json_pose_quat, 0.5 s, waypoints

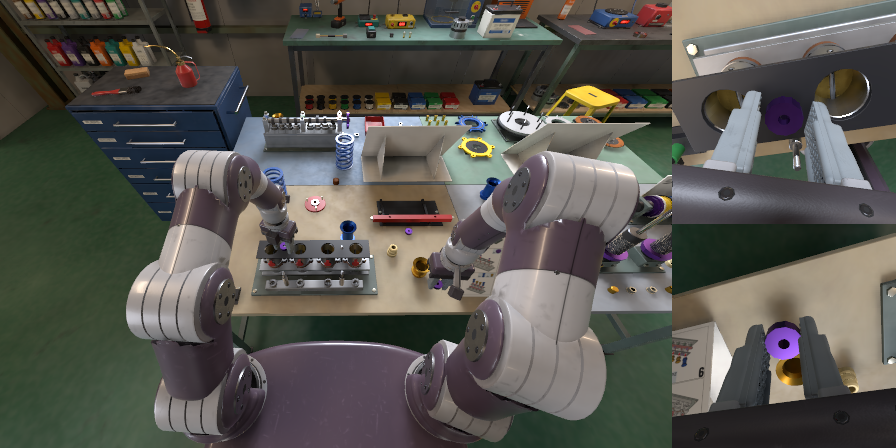R 326 -282 938, -1 0 -100, 7 100 0, 26. L 467 165 909, 0 0 -100, -35 -94 0, 37. Base. Head 0 52. Camera 18 -1 1604, 61 0 -79, 0 -100 0
{"right": {"position": [0.326, -0.282, 0.938], "rotation": [0.003, -0.036, -0.999, -0.001], "gripper": 0.026}, "left": {"position": [0.467, 0.165, 0.909], "rotation": [0.001, -0.984, 0.177, 0.000], "gripper": 0.037}, "base": [0.000, 0.000, 0.000], "head": [-0.001, 0.908]}

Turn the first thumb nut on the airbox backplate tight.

{"right": {"position": [0.327, -0.282, 0.938], "rotation": [0.000, -0.036, -0.999, -0.002], "gripper": 0.016}, "left": {"position": [0.468, 0.165, 0.909], "rotation": [0.001, -0.985, 0.173, 0.000], "gripper": 0.000}, "head": [0.001, 0.908]}
